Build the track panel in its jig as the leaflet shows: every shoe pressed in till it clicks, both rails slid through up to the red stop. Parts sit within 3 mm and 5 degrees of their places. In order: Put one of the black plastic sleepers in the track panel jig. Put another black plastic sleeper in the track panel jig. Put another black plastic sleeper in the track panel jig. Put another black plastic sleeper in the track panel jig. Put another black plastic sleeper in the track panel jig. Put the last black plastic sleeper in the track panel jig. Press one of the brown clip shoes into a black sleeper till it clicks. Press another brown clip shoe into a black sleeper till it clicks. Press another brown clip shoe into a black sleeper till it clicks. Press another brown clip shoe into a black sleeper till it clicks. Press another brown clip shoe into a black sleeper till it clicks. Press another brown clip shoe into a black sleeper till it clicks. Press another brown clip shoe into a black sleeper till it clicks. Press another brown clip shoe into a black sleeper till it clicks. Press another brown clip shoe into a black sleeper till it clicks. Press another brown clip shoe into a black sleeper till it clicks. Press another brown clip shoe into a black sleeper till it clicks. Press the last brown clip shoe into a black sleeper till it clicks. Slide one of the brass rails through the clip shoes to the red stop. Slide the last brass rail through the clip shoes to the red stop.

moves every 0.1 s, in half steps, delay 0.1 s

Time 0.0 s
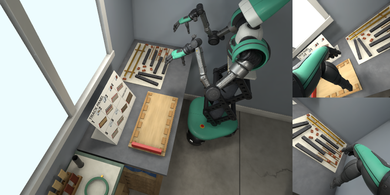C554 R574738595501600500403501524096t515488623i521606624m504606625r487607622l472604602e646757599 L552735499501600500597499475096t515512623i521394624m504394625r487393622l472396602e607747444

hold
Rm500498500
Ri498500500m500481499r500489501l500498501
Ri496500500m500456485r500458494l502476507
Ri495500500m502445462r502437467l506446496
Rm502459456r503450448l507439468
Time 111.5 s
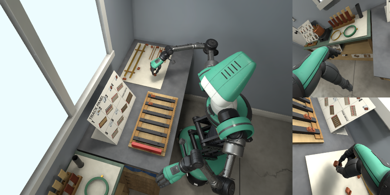C554 R518789523491600500414492450003t515534624i517559625m507545563r489543557l478542551e625744554 L528758318500600500595500530096t515512623i521394624m504394625r487393622l472396602e601775309

R476500358498458503500t501509498i501491497r500501499
R476500358498458503500t501505499i500494498r500500499
R476498358498458503500i500495499m500499501r500500501l501499501
R476498358498460503500t501504499i500496499m500499502r500499502
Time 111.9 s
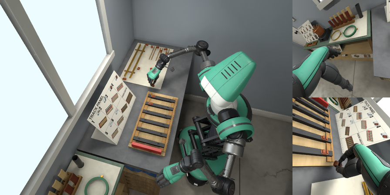C554 R513790494489599496431490428003t515534624i516559625m507545563r490543556l478542551e609749556 L528758318500600500595500530096t515512623i521394624m504394625r487393622l472396602e601775309

R476498358498460503500m500499503l501499502
R478500359498458503500t501505498i501495498r500499501e379534457
R476498358498458503500r500500501l500500501e382528446
R477508371498464503500t501506498i501494498
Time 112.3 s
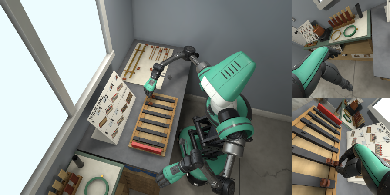C554 R508790466490599492455488411003t516534624i516559625m507544566r490542558l479541553e585757550 L528758318500600500595500530096t515512623i521394624m504394625r487393622l472396602e601775309

R482526391496474502500t501507498i501493498m500500499
R489536424497484501500t501508498i501492498m500501498r500501498l500501499
R494536459499492502500t501509497i501491497l500501498
R497526483t501510497i501490496m500501498r500501498
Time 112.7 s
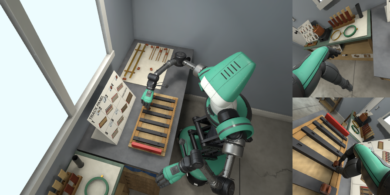C554 R504795445491599489471487405003t516534624i516559625m507545565r490543558l478541553e567762539 L528758318500600500595500530096t515512623i521394624m504394625r487393622l472396602e601775308

R499514494t501507498i501493498
R500504500t500504499i500496499m500499500l501500500
Rm500499502r500499501l501499501
Rr500499502l501499502
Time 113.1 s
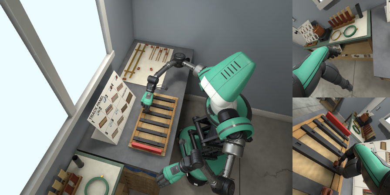C554 R504797444490599489472487405003t515534624i516559625m507545564r490543557l478542552e565763537 L528758318500600500595500530096t515512623i521394624m504394625r487393622l472396602e601775308

R502500501m500500502
R502510501499502504500
R502518501502502508500
R502518501
